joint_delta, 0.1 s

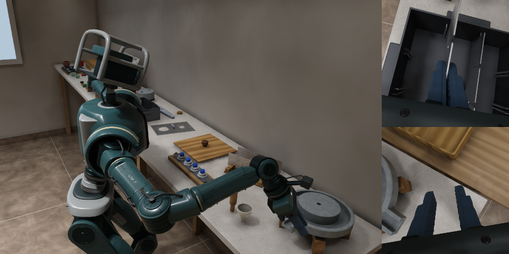R joints 77 67 -59 83 -119 77 35, 586 -511 195, 56 -23 -79, -39 -92 -1, 27. L joints 73 124 -80 77 -114 75 74, 40 842 162, -24 54 -80, 91 42 1, 2. Torso joints 373. Base. Camera 168 -1152 777, 13 91 -39, 99 -13 4

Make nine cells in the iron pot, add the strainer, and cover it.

R500500500500500500500500 L504499480505498487512498 B500500500
